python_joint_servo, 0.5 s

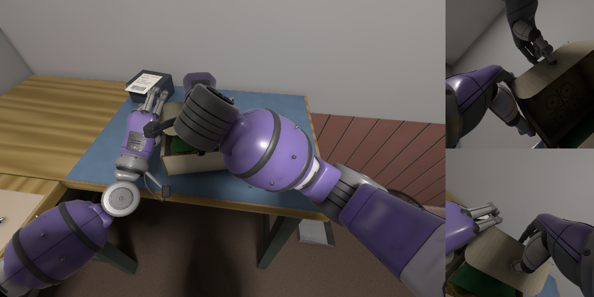R joints 56 16 -54 121 -9 -96 54, 498 -1 201, 49 0 -87, 87 0 49, 26, tips 15 18 124, 15 76 125, 7 43 74, -10 40 66. L joints 32 41 -51 110 -85 -39 108, 522 92 174, 95 -18 -24, -20 23 -95, 91, tips 15 6 124, 24 -100 125, 7 -100 125, -10 -40 66. Torso joints 525. Base. Camera 99 -10 495, 66 -9 -75, -13 -99 0
right.servo_j([0.970, 0.272, -0.944, 2.113, -0.157, -1.672, 0.951])
right.gripper.move(0.026)
right.move_thumb(0.015, 0.018, 0.124)
right.move_index(0.015, 0.076, 0.125)
right.move_middle(0.007, 0.043, 0.074)
right.move_ring(-0.010, 0.040, 0.066)
left.servo_j([0.551, 0.709, -0.893, 1.921, -1.492, -0.683, 1.892])
left.gripper.move(0.091)
left.move_thumb(0.015, 0.006, 0.124)
left.move_index(0.024, -0.100, 0.125)
left.move_middle(0.007, -0.100, 0.125)
left.move_ring(-0.010, -0.040, 0.066)
torso.move(0.525)
base.move(0.000, 0.000, 0.000)

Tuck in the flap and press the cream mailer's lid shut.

right.servo_j([0.987, 0.253, -0.911, 2.056, -0.080, -1.679, 0.927])
right.gripper.move(0.027)
right.move_index(0.016, 0.075, 0.125)
right.move_middle(0.007, 0.044, 0.075)
right.move_ring(-0.010, 0.040, 0.067)
left.servo_j([0.551, 0.706, -0.894, 1.919, -1.491, -0.684, 1.893])
left.move_thumb(0.016, 0.006, 0.125)
left.move_index(0.024, -0.099, 0.125)
left.move_middle(0.007, -0.099, 0.125)
